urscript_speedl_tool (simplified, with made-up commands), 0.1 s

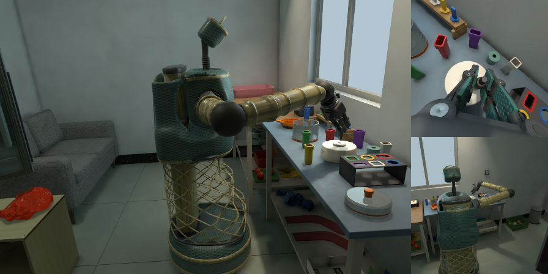R 592 378 1214, 57 76 32, 49 1 -87, 16. Base. Camera 547, -2 31 95, 100 6 0

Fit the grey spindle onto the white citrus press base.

speedl(in_tool([0.008, -0.058, 0.080, 0.00, 0.00, 0.00]), a=5)
rq_move(255)
set_base([0.000, 0.000, 0.00])
